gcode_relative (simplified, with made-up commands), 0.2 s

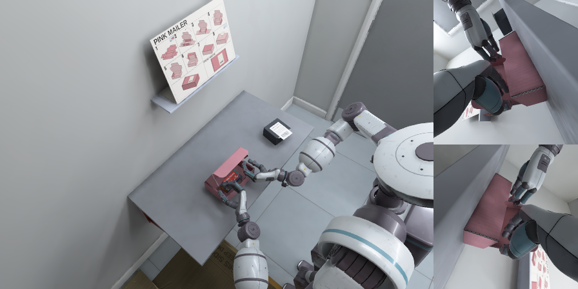R 604 -61 959, 99 -17 -1, 17 97 18, 20, tips 21 37 153, 29 78 154, 6 78 154. L 609 137 953, 99 10 -2, -11 98 -18, 20, tips 22 -38 153, 29 -78 155, 6 -78 154. Base. Camera 167 591 2212, 42 -41 -81, -75 -66 -5

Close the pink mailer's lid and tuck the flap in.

T1 G91 G1 X-12.5 Y1.9 Z0.1 A0.0 B0.0 C0.0 S20.7
T2 G91 G1 X-12.1 Y-0.8 Z0.2 A0.0 B0.0 C0.0 S20.6
T2 M100 (middle) 0.0 -0.9 1.0
